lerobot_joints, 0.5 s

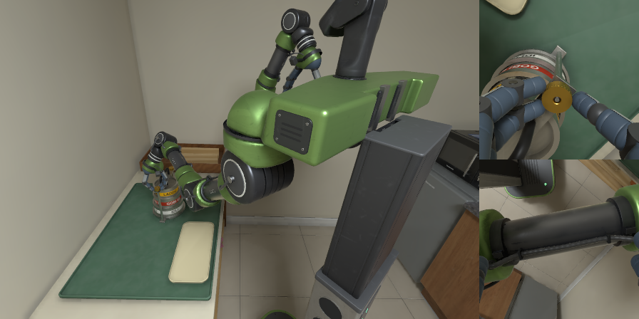R joints -5 80 126 -4 114 3, 276 -197 1513, 0 0 -100, 100 0 0, 126, tips 0 -75 146, 12 74 147, -12 74 147. L joints -6 44 65 -40 -100 -107, 720 218 1045, 0 -1 -100, 22 97 -1, 23, tips 0 20 145, 12 -20 147, -12 -19 146. Torso joints 699. Base. Camera -204 534 1697, 65 -59 -48, -66 -75 3
{"right_j1.pos": -5.2, "right_j2.pos": 79.8, "right_j3.pos": 125.8, "right_j4.pos": -3.7, "right_j5.pos": 114.5, "right_j6.pos": 2.5, "right_grip.pos": 100, "right_thumb_x.pos": 0.0, "right_thumb_y.pos": -74.9, "right_thumb_z.pos": 145.6, "right_index_x.pos": 11.5, "right_index_y.pos": 73.7, "right_index_z.pos": 146.7, "right_middle_x.pos": -11.5, "right_middle_y.pos": 73.7, "right_middle_z.pos": 146.7, "left_j1.pos": -6.4, "left_j2.pos": 43.9, "left_j3.pos": 64.8, "left_j4.pos": -39.9, "left_j5.pos": -100.0, "left_j6.pos": -106.7, "left_grip.pos": 18, "left_thumb_x.pos": 0.0, "left_thumb_y.pos": 20.0, "left_thumb_z.pos": 145.1, "left_index_x.pos": 11.5, "left_index_y.pos": -20.2, "left_index_z.pos": 146.8, "left_middle_x.pos": -11.5, "left_middle_y.pos": -19.5, "left_middle_z.pos": 146.2, "t1.pos": 699.0, "forward.pos": 0.0, "left.pos": 0.0, "turn_left.pos": 0.0}

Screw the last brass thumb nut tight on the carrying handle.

{"right_j1.pos": -5.3, "right_j2.pos": 79.9, "right_j3.pos": 125.8, "right_j4.pos": -3.7, "right_j5.pos": 114.4, "right_j6.pos": 2.5, "right_grip.pos": 100, "right_thumb_x.pos": 0.0, "right_thumb_y.pos": -74.8, "right_thumb_z.pos": 145.6, "right_index_x.pos": 11.5, "right_index_y.pos": 73.6, "right_index_z.pos": 146.8, "right_middle_x.pos": -11.5, "right_middle_y.pos": 73.6, "right_middle_z.pos": 146.8, "left_j1.pos": -6.3, "left_j2.pos": 48.3, "left_j3.pos": 56.7, "left_j4.pos": -41.4, "left_j5.pos": -108.7, "left_j6.pos": -90.7, "left_grip.pos": 18, "left_thumb_x.pos": 0.0, "left_thumb_y.pos": 20.0, "left_thumb_z.pos": 144.1, "left_index_x.pos": 11.5, "left_index_y.pos": -19.7, "left_index_z.pos": 146.6, "left_middle_x.pos": -11.5, "left_middle_y.pos": -19.0, "left_middle_z.pos": 146.7, "t1.pos": 699.0, "forward.pos": 0.0, "left.pos": -0.1, "turn_left.pos": 0.0}
